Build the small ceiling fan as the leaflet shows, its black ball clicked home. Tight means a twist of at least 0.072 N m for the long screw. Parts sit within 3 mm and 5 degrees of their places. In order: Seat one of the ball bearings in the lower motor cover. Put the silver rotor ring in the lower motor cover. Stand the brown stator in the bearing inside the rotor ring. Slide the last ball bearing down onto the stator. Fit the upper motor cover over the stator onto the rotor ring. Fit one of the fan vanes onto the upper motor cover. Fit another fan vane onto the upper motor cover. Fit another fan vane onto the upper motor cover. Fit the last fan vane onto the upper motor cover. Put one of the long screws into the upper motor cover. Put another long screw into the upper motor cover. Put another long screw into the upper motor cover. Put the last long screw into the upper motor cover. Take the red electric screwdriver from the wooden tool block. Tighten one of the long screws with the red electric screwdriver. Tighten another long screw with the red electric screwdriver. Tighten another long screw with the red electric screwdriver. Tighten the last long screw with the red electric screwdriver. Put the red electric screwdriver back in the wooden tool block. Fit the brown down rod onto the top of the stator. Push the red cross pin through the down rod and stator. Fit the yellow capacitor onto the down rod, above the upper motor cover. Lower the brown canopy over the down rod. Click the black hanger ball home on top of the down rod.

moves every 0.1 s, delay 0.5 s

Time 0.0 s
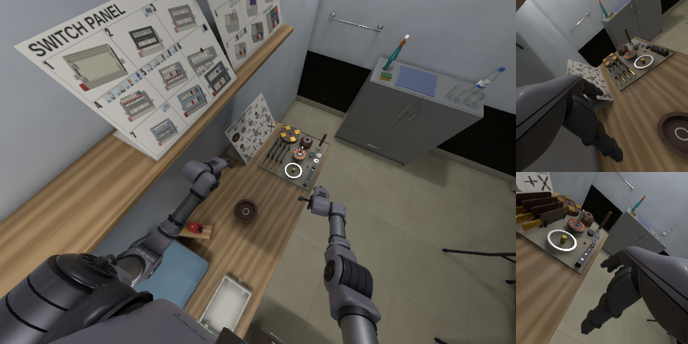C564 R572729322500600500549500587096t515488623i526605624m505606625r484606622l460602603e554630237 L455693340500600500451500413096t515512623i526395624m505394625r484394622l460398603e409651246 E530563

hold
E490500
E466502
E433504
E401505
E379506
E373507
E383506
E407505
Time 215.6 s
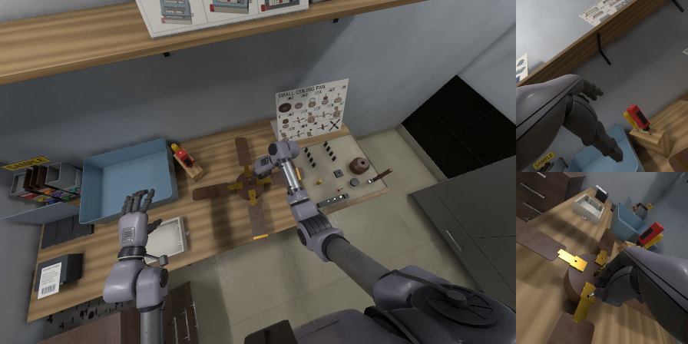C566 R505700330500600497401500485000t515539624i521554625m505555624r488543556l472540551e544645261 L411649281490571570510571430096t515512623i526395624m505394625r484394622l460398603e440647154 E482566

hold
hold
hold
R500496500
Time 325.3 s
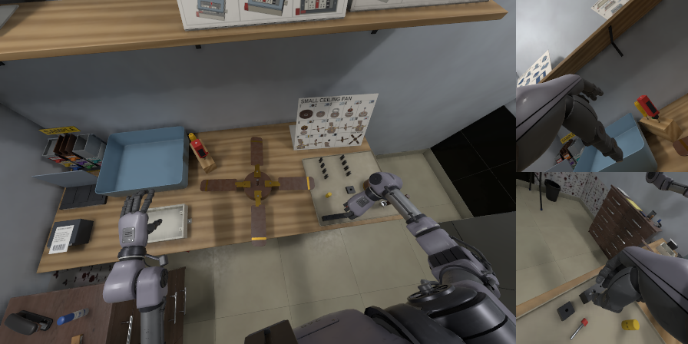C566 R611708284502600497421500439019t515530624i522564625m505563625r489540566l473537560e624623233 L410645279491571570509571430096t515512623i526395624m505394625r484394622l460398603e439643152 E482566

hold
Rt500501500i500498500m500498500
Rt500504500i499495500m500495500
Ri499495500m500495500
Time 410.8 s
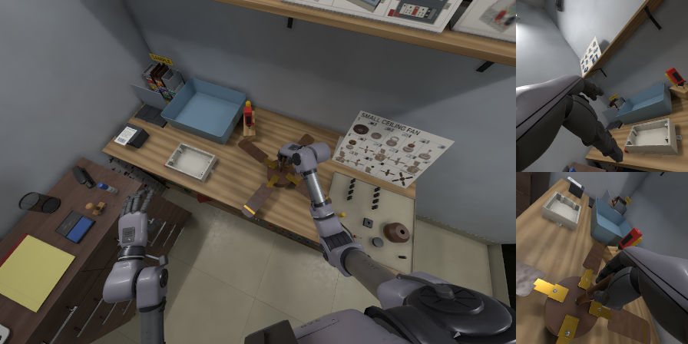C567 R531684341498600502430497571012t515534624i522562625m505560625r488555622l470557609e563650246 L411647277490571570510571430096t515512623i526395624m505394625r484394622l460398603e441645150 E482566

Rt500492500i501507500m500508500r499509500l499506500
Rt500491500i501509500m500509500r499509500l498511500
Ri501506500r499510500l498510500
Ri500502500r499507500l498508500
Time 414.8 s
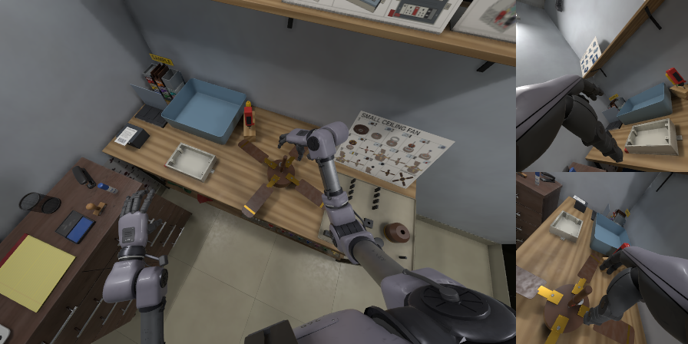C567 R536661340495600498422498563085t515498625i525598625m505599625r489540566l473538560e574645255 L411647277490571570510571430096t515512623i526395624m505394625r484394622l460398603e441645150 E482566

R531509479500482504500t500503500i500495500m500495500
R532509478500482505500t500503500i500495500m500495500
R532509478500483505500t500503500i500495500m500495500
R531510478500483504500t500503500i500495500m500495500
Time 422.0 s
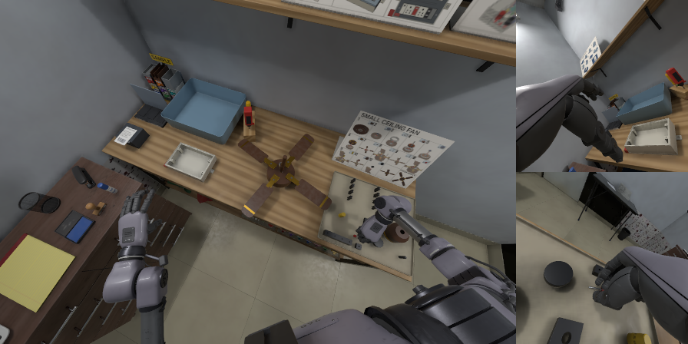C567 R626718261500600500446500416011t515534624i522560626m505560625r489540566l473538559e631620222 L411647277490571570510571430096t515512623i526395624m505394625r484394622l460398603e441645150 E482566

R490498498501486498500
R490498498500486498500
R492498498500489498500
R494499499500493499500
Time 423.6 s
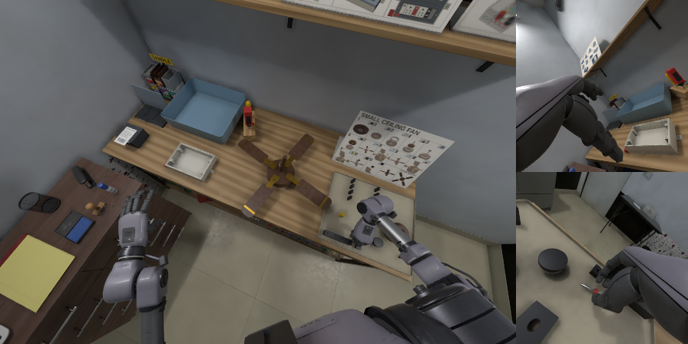C567 R620721260503600501475502403020t515529624i522565626m505564625r489540566l473538559e623629217 L411647277490571570510571430096t515512623i526395624m505394625r484394622l460398603e441645150 E482566

Rt500505500i499494500m500495500
hold
Rt500505500i499493499m500495500
Rt500504500i499492499m500495500
Rt500504500i499494500m500495500
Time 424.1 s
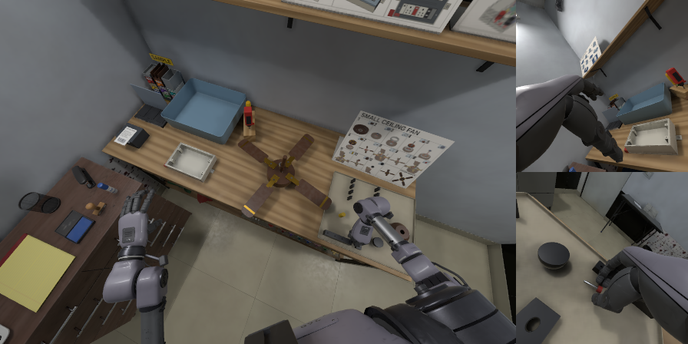C567 R619724260504600501475502403020t515529624i522564626m505564625r489540566l473538559e619632218 L411647277490571570510571430096t515512623i526395624m505394625r484394622l460398603e441645150 E482566

Rt500499500i500500499m500495500
Rt500504499i500498499m500499499
Rt501509497i500497498m500498498r500500498l500500498
Rt501510497r500500497
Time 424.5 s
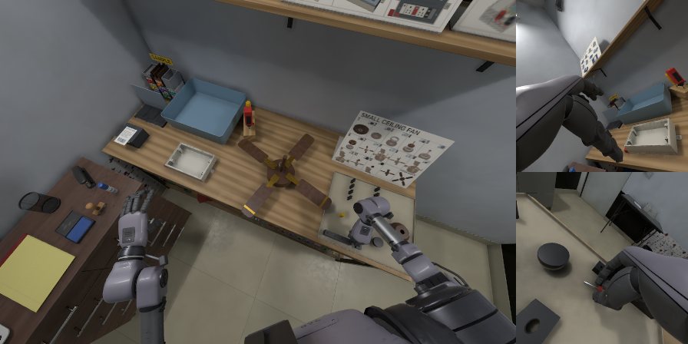C567 R620724260504600501475502403011t515534624i522559626m505560625r489540566l473538559e619632218 L411647277490571570510571430096t515512623i526395624m505394625r484394622l460398603e441645150 E482566

Rt500508498i500496499m500497499l500500497
Rr500500497
Rr500500497l500500498
Rl500500498
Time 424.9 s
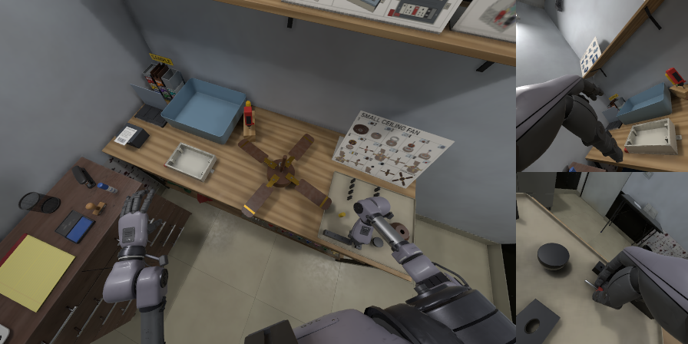C567 R619724259504600501475502403009t515533625i521557625m505557626r489540566l473538559e619632217 L411647277490571570510571430096t515512623i526395624m505394625r484394622l460398603e441645150 E482566

Rr500500497l500500498
R500499500m500496498l500501498
R500488500t501508497r500501498l500501498
R500475500
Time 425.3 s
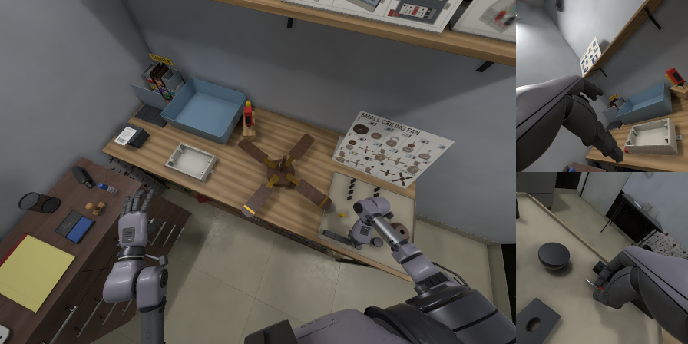C567 R620724260504600501475502403007t515536624i521556625m505558625r489540563l473538556e619632217 L411647277490571570510571430096t515512623i526395624m505394625r484394622l460398603e441645150 E482566

R502462500r500501499l500501498
R500455502500501500500
R494459508499507501500i500496499r500501499
R488467513499513501500
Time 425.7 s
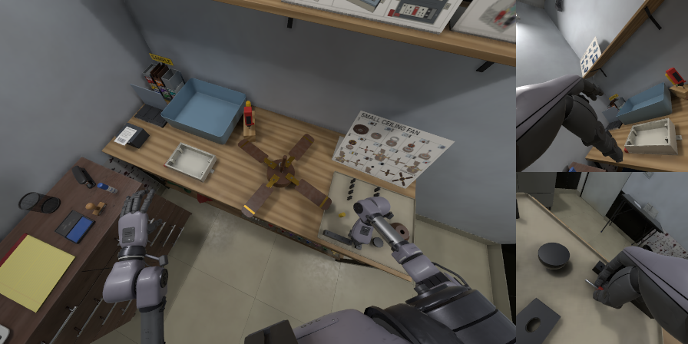C567 R620724260504600501475502403007t515536625i521556625m505558625r489540559l473538554e619632217 L411647277490571570510571430096t515512623i526395624m505394625r484394622l460398603e441645150 E482566

R484479518499517501500
R482490520499518501500
R481497521499519501500
R482499520499519501500
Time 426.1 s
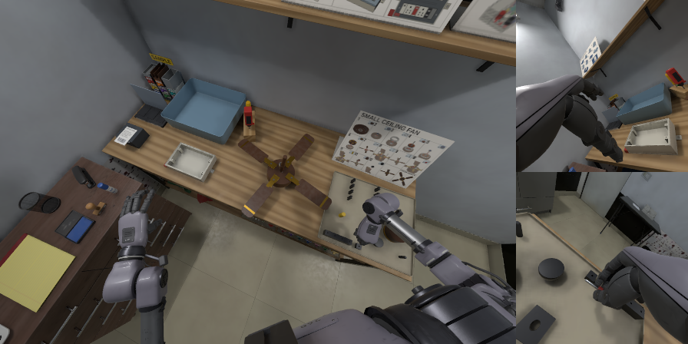C567 R620709260505600502474503403006t515536624i521556625m505557625r488541558l472539552e633617219 L411647277490571570510571430096t515512623i526395624m505394625r484394622l460398603e441645150 E482566

R483500521499519501500
R483500521499519501500
R482500521499519501500
R483500520500519500500
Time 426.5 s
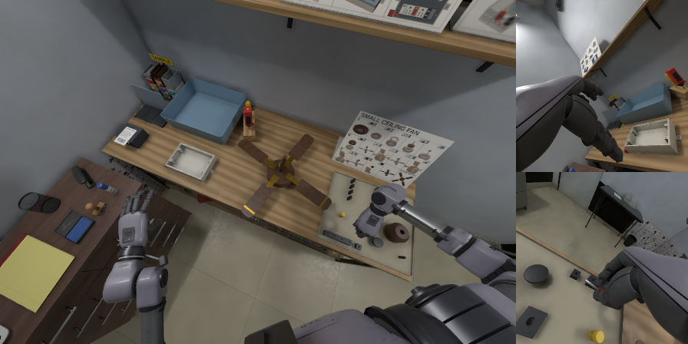C567 R613700267505600499453502412006t515536624i521556626m505557625r488542557l472540551e638607227 L411647277490571570510571430096t515512623i526395624m505394625r484394622l460398603e441645150 E482566

R483501520500519500500
R483501520499518500500
R482500521499519501500
R483500521500519501500
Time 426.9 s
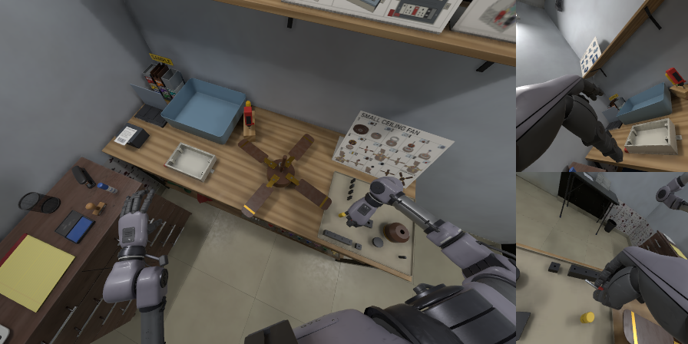C567 R606699275503600496430499428006t515536624i521556626m505557625r488542557l472540551e635613229 L411647277490571570510571430096t515512623i526395624m505394625r484394622l460398603e441645150 E482566

R483500520500519500500
R483500520500518500500
R482500520500519500500
R483500520500519500500
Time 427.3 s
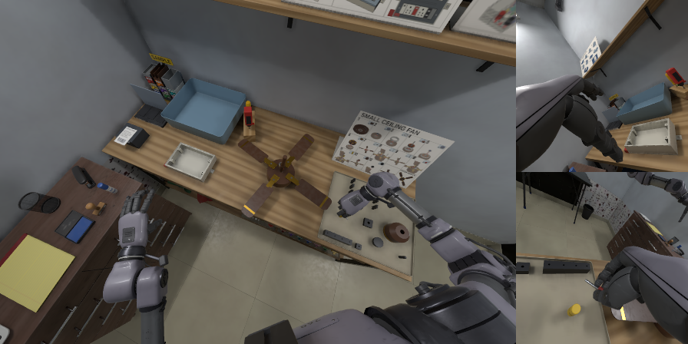C567 R598700284502600494413499451006t515536624i521556626m505557625r488542557l472540551e631618231 L411647277490571570510571430096t515512623i526395624m505394625r484394622l460398603e441645150 E482566

R483500520499519501500
R483500520500518500500
R483500520500518500500
R482500520500519500500
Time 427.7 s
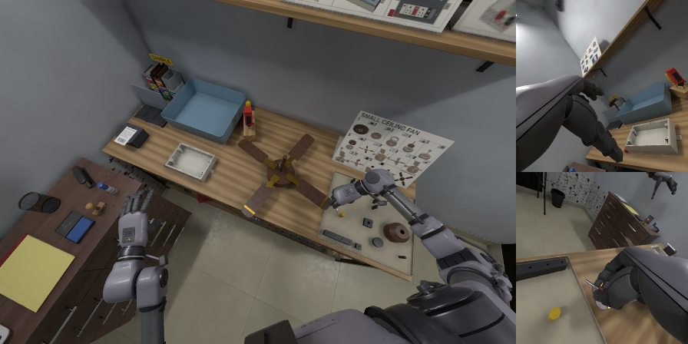C567 R590700293499600493403498477006t515536624i521556626m505557625r488542557l472540551e628621233 L411647277490571570510571430096t515512623i526395624m505394625r484394622l460398603e441645150 E482566

R482500520500519500500
R483500520500519500500
R483500520500518500500
R483500520500518500500
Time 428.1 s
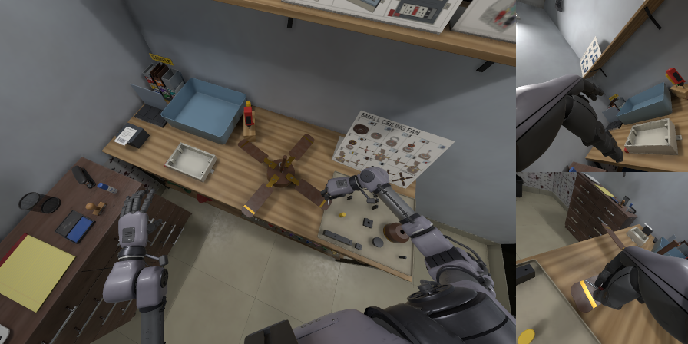C567 R583700302497600492400498505006t515536624i521556626m505557625r488542557l472540551e624626233 L411647277490571570510571430096t515512623i526395624m505394625r484394622l460398603e441645150 E482566

R482500520500519501500t500507498i500495498r500501499
R483500519499519500500
R482500520499519500500
R482500520500518500500
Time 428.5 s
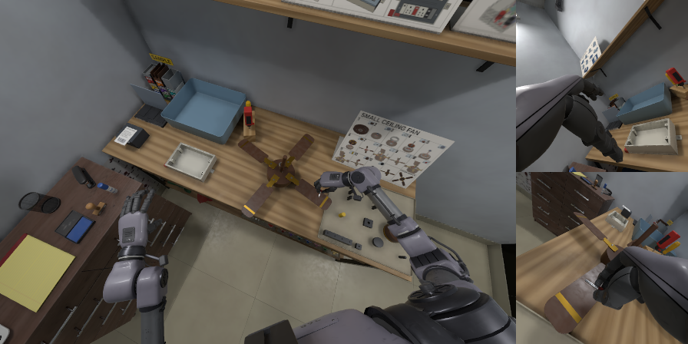C567 R575700310495600492406498533006t515536624i521556626m505557625r488542557l472540551e618632233 L411647277490571570510571430096t515512623i526395624m505394625r484394622l460398603e441645150 E482566

R483500520500519500500
R483500520500519500500
R483500519500519499500
R482501519499519499500
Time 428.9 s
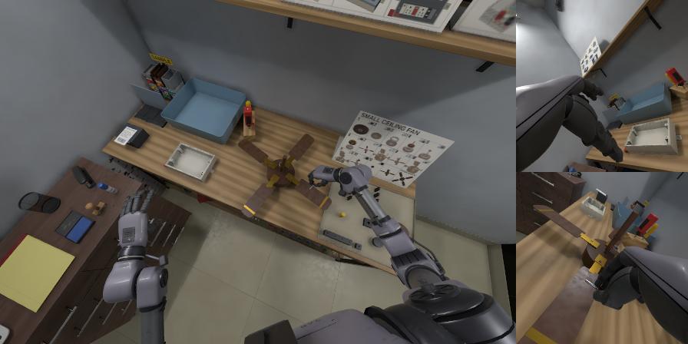C567 R568700319492599492419498559006t515535624i521556625m505557625r488543556l472540551e609639233 L411647277490571570510571430096t515512623i526395624m505394625r484394622l460398603e441645150 E482566

R482501520499518500500
R483501520500519500500
R484501519500518499500
R483503517499517499500
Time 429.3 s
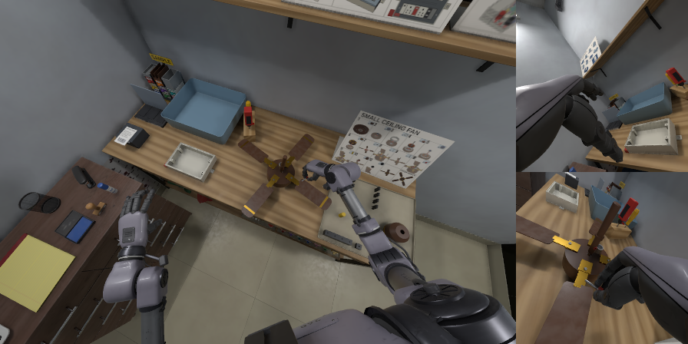C567 R560700328489599494438498579006t515535624i521556625m505557625r488543556l472540551e596646234 L411647277490571570510571430096t515512623i526395624m505394625r484394622l460398603e441645150 E482566

R482504511500511499500
R482505504
R489505500500501500500
R496502500
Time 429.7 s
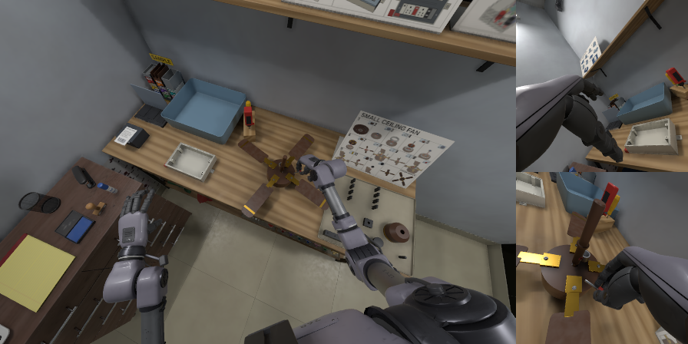C567 R552700337488599496463499593006t515535624i521556625m505557625r488543556l472540551e581650237 L411647277490571570510571430096t515512623i526395624m505394625r484394622l460398603e441645150 E482566

hold
hold
hold
hold
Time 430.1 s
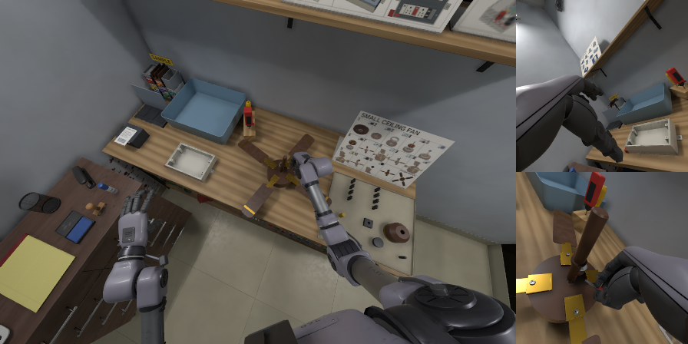C567 R545701342488599497479500598006t515535624i521556625m505557625r488543556l472540551e568651239 L411647277490571570510571430096t515512623i526395624m505394625r484394622l460398603e441645150 E482566

R499500499500502500500
R497500498500507500500
R495500497500510500500
R496500498
R497500500
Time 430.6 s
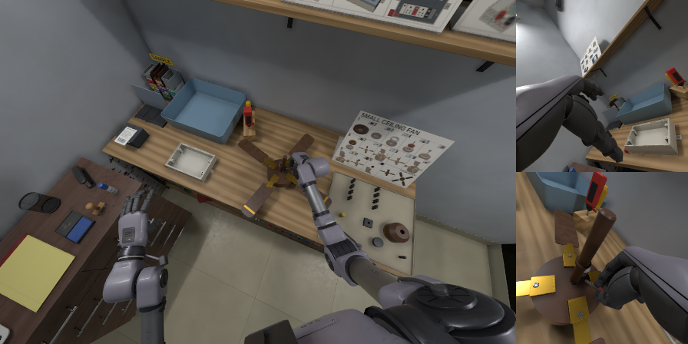C567 R543702342487599497480500598006t515535624i521556625m505557625r488543556l472540551e567651239 L411647277490571570510571430096t515512623i526395624m505394625r484394622l460398603e441645150 E482566

R498500501
R497500501
R496500500
R495500500500498500500
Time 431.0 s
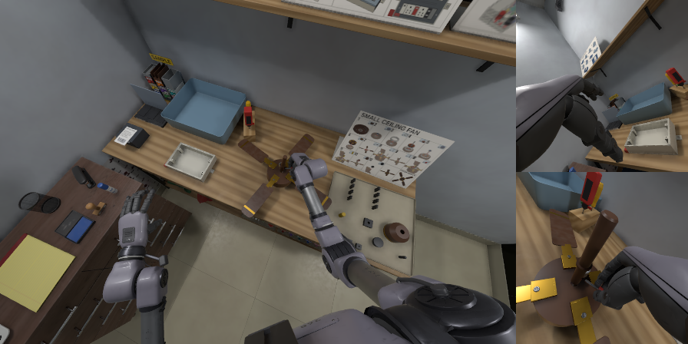C567 R542702341487599498488500599006t515535624i521556625m505557625r488543556l472540551e564652238 L411647277490571570510571430096t515512623i526395624m505394625r484394622l460398603e441645150 E482566

R495501501500497500500
R495501502500496500500
hold
hold
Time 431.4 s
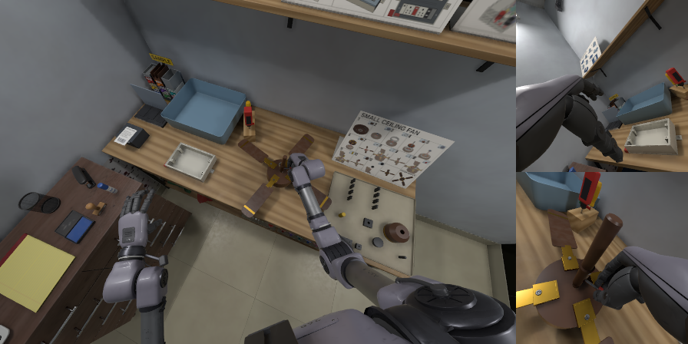C567 R541702341487599498489500599006t515535624i521556625m505557625r488543556l472540551e562652237 L411647277490571570510571430096t515512623i526395624m505394625r484394622l460398603e441645150 E482566

hold
hold
hold
R499500500
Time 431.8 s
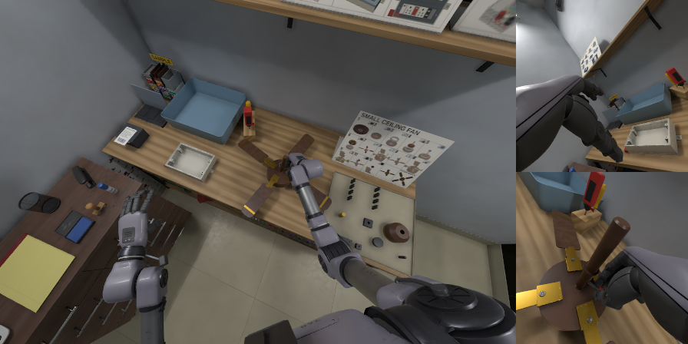C567 R539702341488599498485500599006t515535624i521556625m505557625r488543556l472540551e561652238 L411647277490571570510571430096t515512623i526395624m505394625r484394622l460398603e441645150 E482566

R497499499500499501500
R496499499
R496500500
R496500500
R496500500
hold
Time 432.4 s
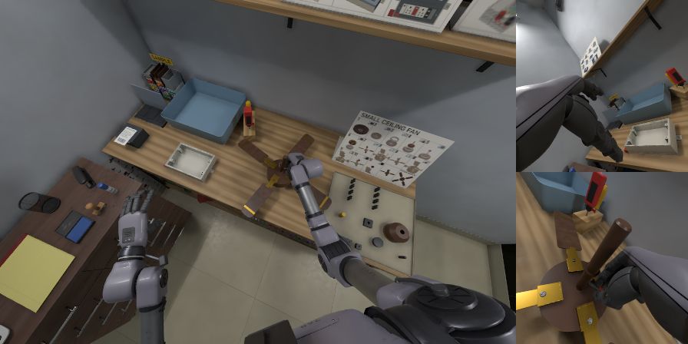C567 R539702341488599498485500599006t515535624i521556625m505557625r488543556l472540551e561652239 L411647277490571570510571430096t515512623i526395624m505394625r484394622l460398603e441645150 E482566

Rt502508498
R500500500
hold
hold
